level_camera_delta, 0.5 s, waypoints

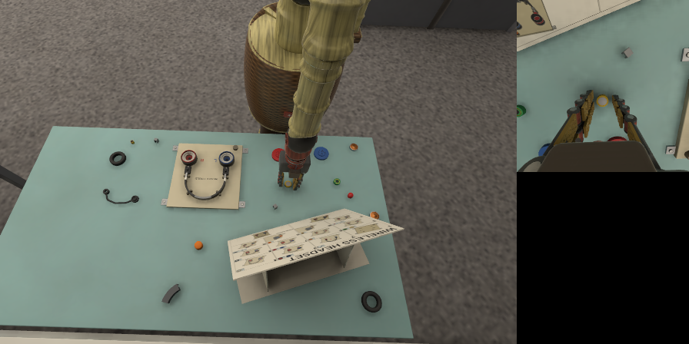R 126 866 414, 0 100 0, -100 0 2, 39. Base. Camera 887, 2 88 47, 100 -2 0

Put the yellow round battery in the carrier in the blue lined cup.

R500501499500500500461 B500500500
